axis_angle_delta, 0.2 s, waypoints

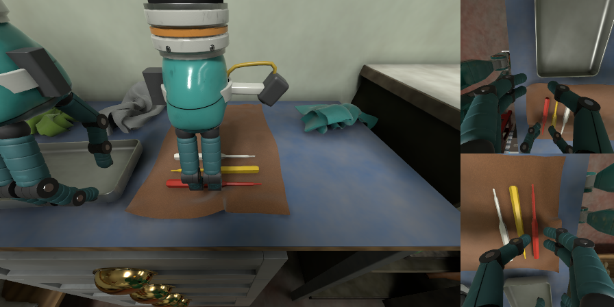R 350 31 872, 0 0 -100, -100 0 0, 20, tips 0 -19 146, 12 18 146, -12 18 147. L 324 174 893, 1 0 -100, 100 0 1, 34, tips 0 26 146, 12 -25 146, -12 -25 146. Base. Head 0 43. Camera 191 0 1049, 73 0 -68, 0 -100 0

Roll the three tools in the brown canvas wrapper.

right position: -0.6 -2.2 0.3; rotation: -0.34 0.94 -0.08 0.1; gripper: 2.0; thumb: 0.0 0.0 0.0; index: 0.0 0.1 0.0; middle: 0.0 0.0 0.0
left position: -0.2 -1.3 -0.4; rotation: -0.29 0.93 -0.23 0.1; gripper: 3.3; thumb: 0.0 0.0 0.0; index: 0.0 0.0 0.0; middle: 0.0 0.0 0.0
base: 0.0 0.0 0.0
